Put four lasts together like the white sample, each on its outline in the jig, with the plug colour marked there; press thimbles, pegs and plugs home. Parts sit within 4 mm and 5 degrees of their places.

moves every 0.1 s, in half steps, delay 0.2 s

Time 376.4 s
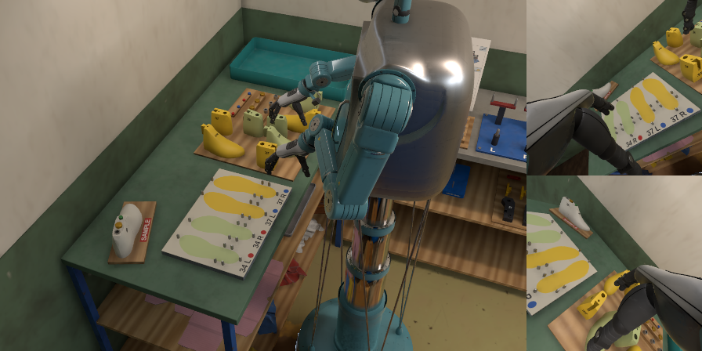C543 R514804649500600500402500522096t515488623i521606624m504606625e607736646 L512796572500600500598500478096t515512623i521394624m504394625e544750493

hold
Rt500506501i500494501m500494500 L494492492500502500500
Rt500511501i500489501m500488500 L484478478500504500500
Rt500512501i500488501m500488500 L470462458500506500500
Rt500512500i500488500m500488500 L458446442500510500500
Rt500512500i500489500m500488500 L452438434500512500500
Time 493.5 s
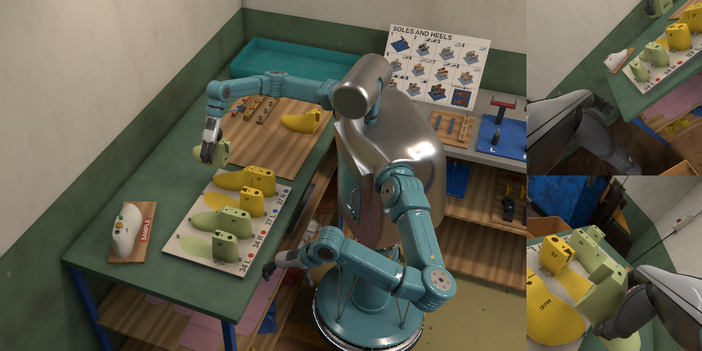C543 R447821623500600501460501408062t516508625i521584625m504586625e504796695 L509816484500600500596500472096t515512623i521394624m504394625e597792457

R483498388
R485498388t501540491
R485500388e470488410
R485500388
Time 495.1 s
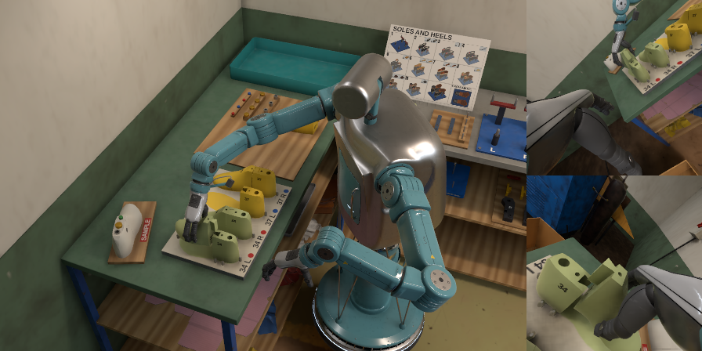C543 R439837550499600502460501408062t515508625i521584625m504586625e491797628 L509816484500600500596500471096t515512623i521394624m504394625e597792457

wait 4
R506502498
R512508496
R510512498e498504510
R504510500
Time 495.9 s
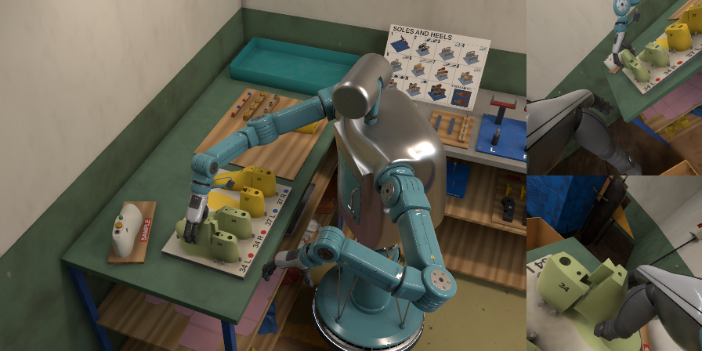C543 R440839550499600501460501408062t515508625i521584625m504586625e491798628 L509816484500600500596500472096t515512623i521394624m504394625e597792457

R500510500
R500512500
R500512500
R500510500
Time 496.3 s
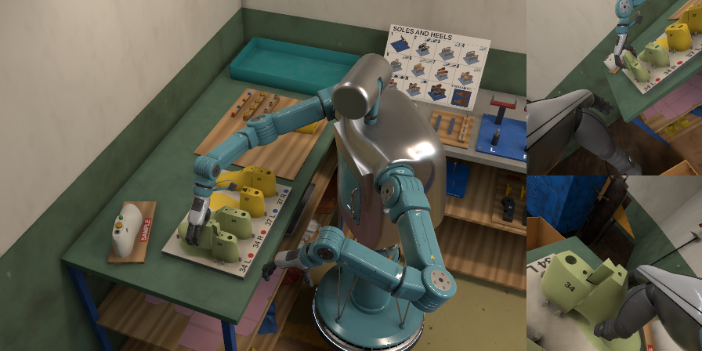C543 R441841549499600501460501408062t515508625i521584625m504586625e491799629 L509816484500600500596500472096t515512623i521394624m504394625e597792457

R500506500
hold
hold
R500512500
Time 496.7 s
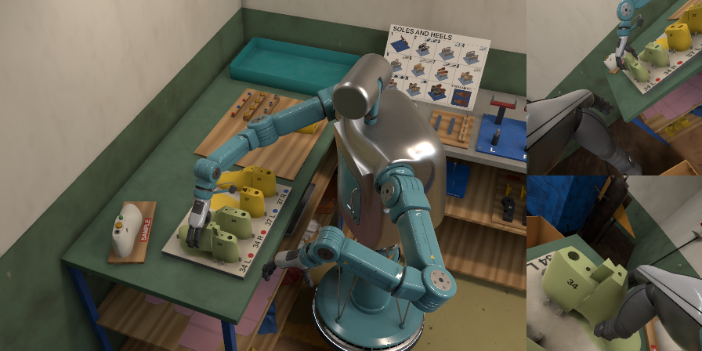C543 R441844549499600501460501408062t515508625i521584625m504586625e492800629 L509816484500600500596500472096t515512623i521394624m504394625e597792457

R500528498500498502500
R498534498
R498528498
R500522500
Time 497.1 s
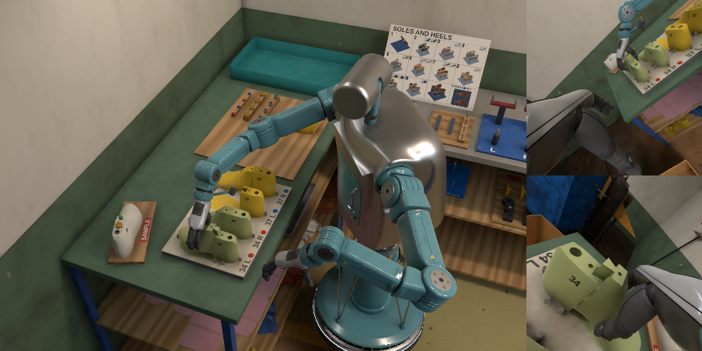C543 R441846549499600502460501408062t515508625i521584625m504586625e492801629 L509816484500600500596500472096t515512623i521394624m504394625e597792457

R502516498
R500508500
hold
hold
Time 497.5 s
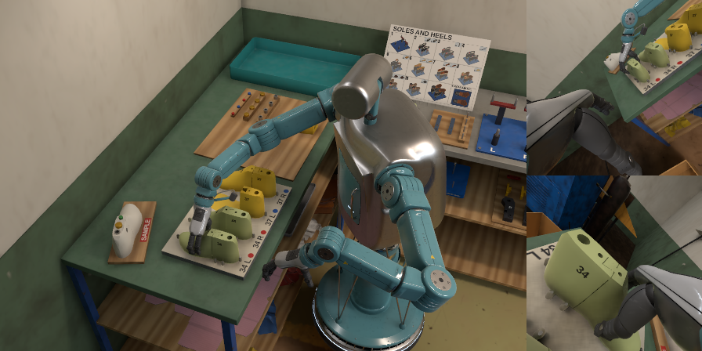C543 R441852549498600501461500408062t515508625i521584625m504586625e493804628 L509816484500600500596500472096t515512623i521394624m504394625e597792457

R500504500t501531495i500479497m501488498
Rt500511500i500493500m500496500
Rt500499500i500501500m500501500
Rt500499500i500501500
Rt500499500i500502500m500502500
Rt500499500i500502500m500502500
Rt500495500i500505500m500506500
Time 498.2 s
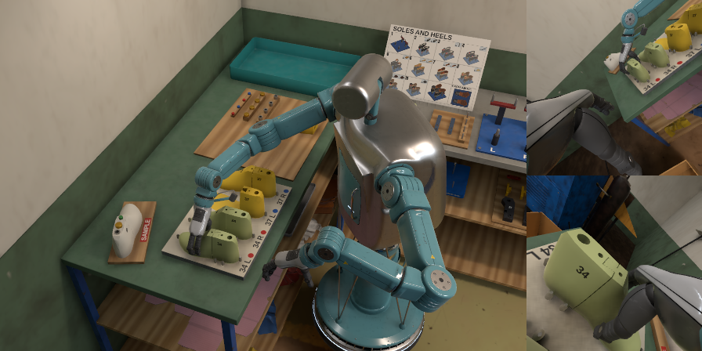C543 R441852549498600501461500408066t515505625i521585625m504587625e493804628 L509816484500600500596500472096t515512623i521394624m504394625e597792457

Ri500506500
Rt500498500i500503500m500503500
Rt501501500m501499500
Rm501498500
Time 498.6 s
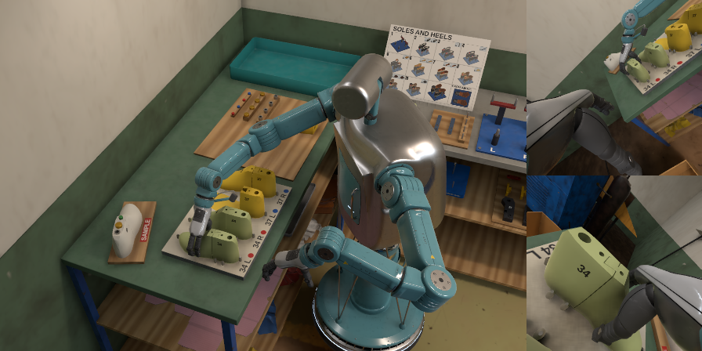C543 R441853549498600502461501408073t515502625i521589625m504591625e493804628 L509816484500600500596500472096t515512623i521394624m504394625e597792457

Rt500502500
Rm500499500
R500496500t500501500
R500484500
R500466500
R500444500
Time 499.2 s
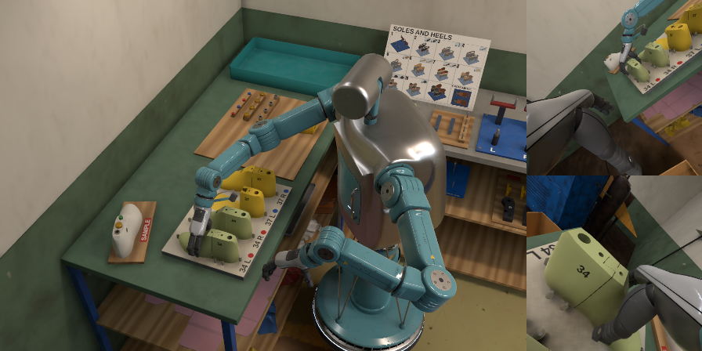C543 R441852549498600501461500408074t515502625i521591625m504591625e493804628 L509816484500600500596500472096t515512623i521394624m504394625e597792457

R500426500
R500414500
R500412500
R500418500
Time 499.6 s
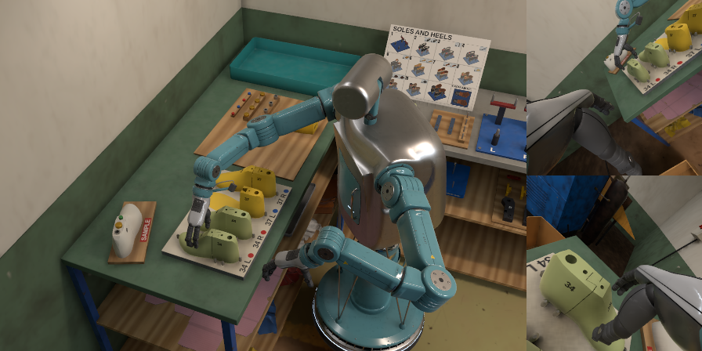C543 R441839549498600501461500408073t515503625i521591625m504591625e492799629 L509816484500600500596500472096t515512623i521394624m504394625e597792457

R500426500e496454496
R500446500e498462496
R500464500
R502484500
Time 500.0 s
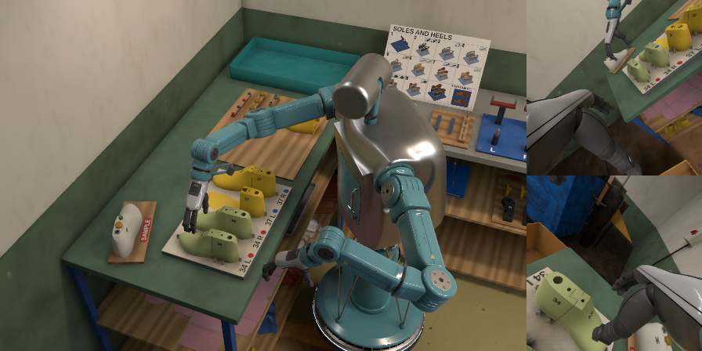C543 R441822549498600501461500408073t515503625i521591625m504591625e490790628 L509816484500600500596500472096t515512623i521394624m504394625e597792457

R500494500
hold
hold
B500501499
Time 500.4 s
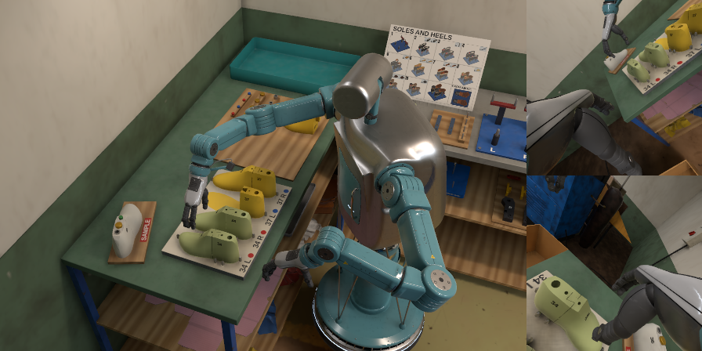C543 R441819549498600501461500408073t515503625i521591625m504591625e490787628 L509816484500600500596500472096t515512623i521394624m504394625e597792457

B495509490
B487521475
B480532462
B478536458
B482531464
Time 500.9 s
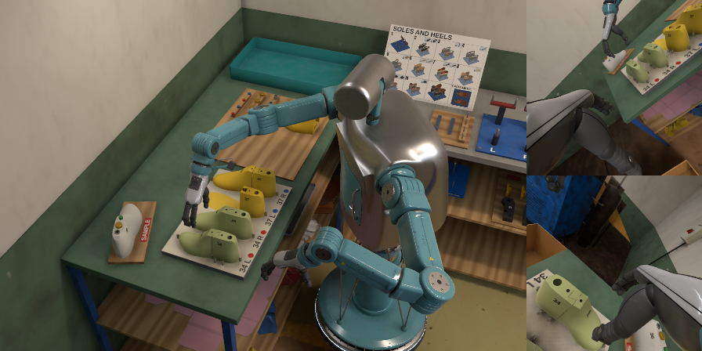C543 R442819552498600501457500410073t515503625i521591625m504591625e495787628 L508816484500600500595500468096t515512623i521394624m504394625e595792454

B489518478
hold
hold
hold
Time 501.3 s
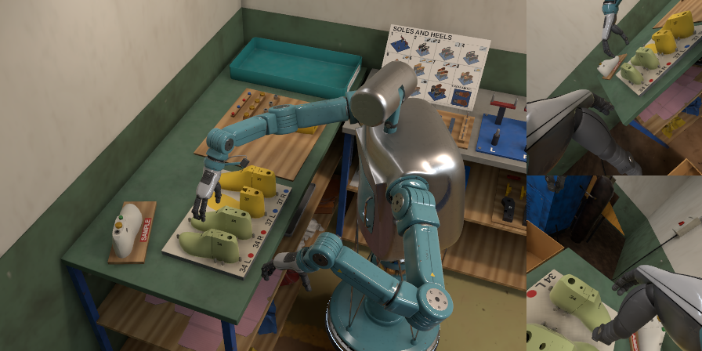C543 R449819556498600502448500415073t515503625i521591625m504591625e509787628 L508816483500600500591500458096t515512623i521394624m504394625e591792444

hold
hold
hold
hold
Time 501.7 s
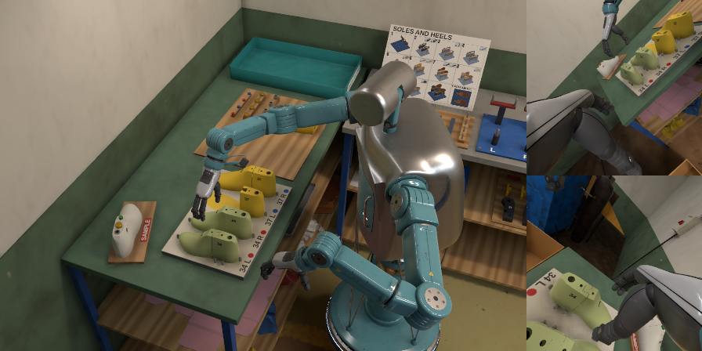C543 R449819557498600502448500414073t515503625i521591625m504591625e509787628 L508816483500600500591500458096t515512623i521394624m504394625e591792444

hold
R510500520t500497500i500503500m500503500
R522500544t500495500i500505500m500505500
R536500570500498500500
R546500586
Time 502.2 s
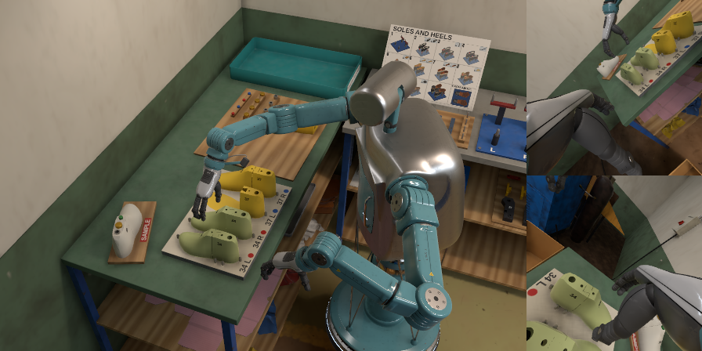C543 R450819558498600502448500414075t515502625i521592625m504592625e509787630 L508816483500600500591500458096t515512623i521394624m504394625e591792444

R552500596500498498500
R554500600
R554502600500496498500
R554502600e538510602
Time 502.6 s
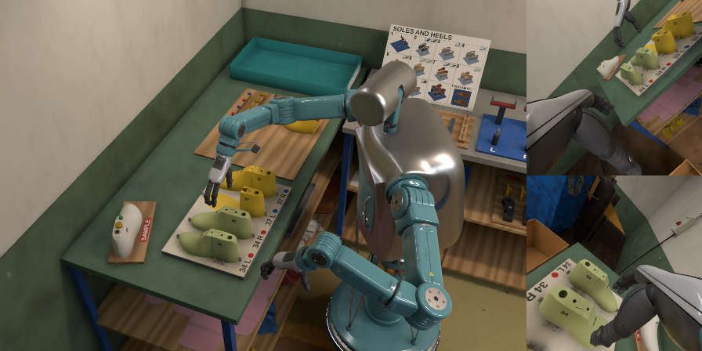C543 R459819575497600502449500414083t515498625i521596625m504596625e510793651 L508816483500600500591500458096t515512623i521394624m504394625e591792444

R554500600500496496500e546504600
R554498600e552502594
R554500600e560500590
R552500600500498498500
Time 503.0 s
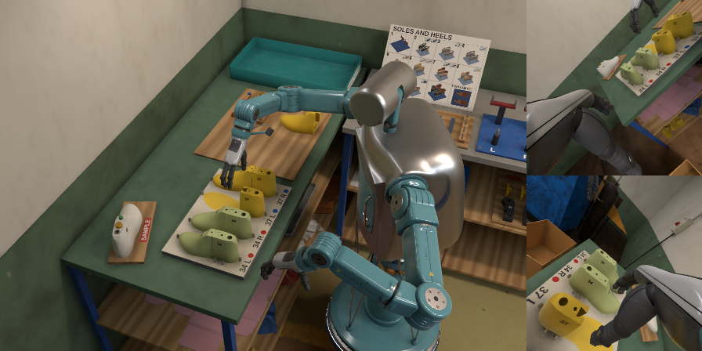C543 R469819594497600501450500413083t515498625i521596625m504596625e518796674 L508816483500600500591500458096t515512623i521394624m504394625e591792444

R552500600500496498500
R552500600
R552500600500498498500
R554500600500496498500
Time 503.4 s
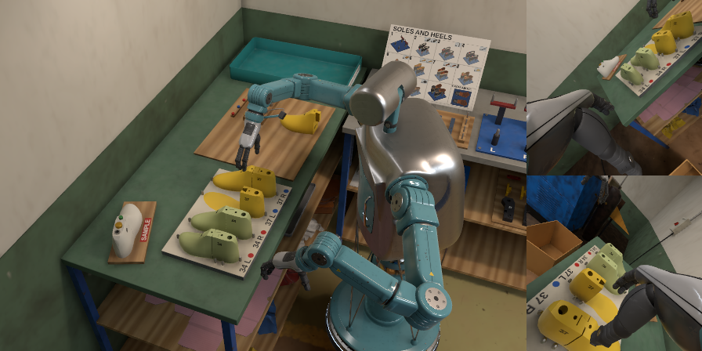C543 R481819618498600501452500412083t515498625i521596625m504596625e532796693 L508816483500600500591500458096t515512623i521394624m504394625e591792444

R554500602
R552498602500498498500
R552498600500498498500
R552500598500498498500
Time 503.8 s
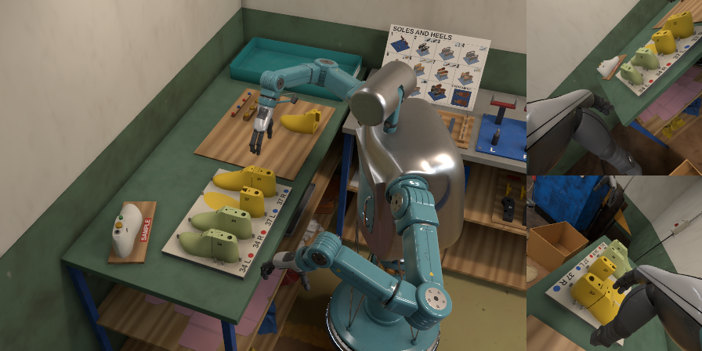C543 R491819636498600501454500411083t515498625i521596625m504596625e553790708 L508816483500600500591500458096t515512623i521394624m504394625e591792444

R552500600500498498500
R552500600500498498500e596438504
R554500600500498498500
R554500600500496498500
